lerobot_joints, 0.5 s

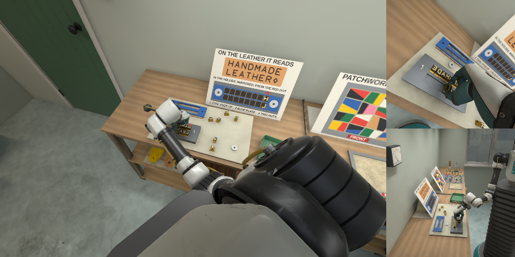R joints 13 -1 87 -25 -84 55, 471 -285 66, -8 12 -99, 56 -82 -14, 4, tips 15 34 124, 16 61 125, 7 45 63, -10 42 56, -22 41 51. Torso joints 447. Base. Head -38 55. Camera 48 -48 739, 45 -36 -82, -62 -78 0
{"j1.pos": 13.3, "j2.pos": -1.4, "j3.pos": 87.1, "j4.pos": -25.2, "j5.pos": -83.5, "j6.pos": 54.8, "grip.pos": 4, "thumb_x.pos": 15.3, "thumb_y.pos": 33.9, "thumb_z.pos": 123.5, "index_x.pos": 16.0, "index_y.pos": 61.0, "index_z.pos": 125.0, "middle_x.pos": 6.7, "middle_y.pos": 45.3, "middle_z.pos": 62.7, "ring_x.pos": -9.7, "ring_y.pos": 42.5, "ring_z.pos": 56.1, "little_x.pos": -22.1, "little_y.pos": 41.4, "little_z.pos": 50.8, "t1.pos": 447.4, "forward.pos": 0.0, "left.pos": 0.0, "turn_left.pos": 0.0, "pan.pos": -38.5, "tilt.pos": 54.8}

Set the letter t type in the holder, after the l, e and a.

{"j1.pos": 12.9, "j2.pos": -0.9, "j3.pos": 85.3, "j4.pos": -24.8, "j5.pos": -81.4, "j6.pos": 55.7, "grip.pos": 0, "thumb_x.pos": 17.2, "thumb_y.pos": 51.4, "thumb_z.pos": 117.0, "index_x.pos": 18.8, "index_y.pos": 43.2, "index_z.pos": 118.2, "middle_x.pos": 6.7, "middle_y.pos": 44.4, "middle_z.pos": 63.2, "ring_x.pos": -9.8, "ring_y.pos": 42.6, "ring_z.pos": 55.9, "little_x.pos": -21.8, "little_y.pos": 41.5, "little_z.pos": 50.7, "t1.pos": 447.4, "forward.pos": 0.1, "left.pos": 0.1, "turn_left.pos": 0.0, "pan.pos": -38.5, "tilt.pos": 54.8}
